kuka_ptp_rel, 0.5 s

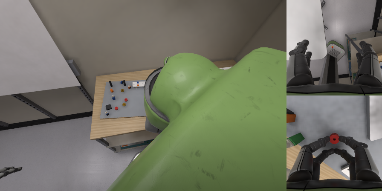R joints 70 25 30 36 144 111 -14, 268 -703 33, 0 0 -100, 3 100 0, 19, tips 18 -17 146, 18 18 146, -18 6 142, -18 -6 142. L joints 16 -2 73 48 107 163 -148, 515 321 202, 0 0 -100, 52 -85 0, 126, tips 18 74 147, 18 -74 147, -18 -74 147, -18 74 147. Torso joints 806. Base. Head -56 55. Camera 73 -62 782, 32 -47 -82, -83 -56 0

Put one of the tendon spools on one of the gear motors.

R: PTP_REL {A1 3.79, A2 -16.88, A3 15.46, A4 11.31, A5 -8.46, A6 14.75, A7 2.32}
R: GRIP(4.2)
L: PTP_REL {A1 0.07, A2 -0.09, A3 0.09, A4 0.02, A5 0.01, A6 0.02, A7 -0.07}
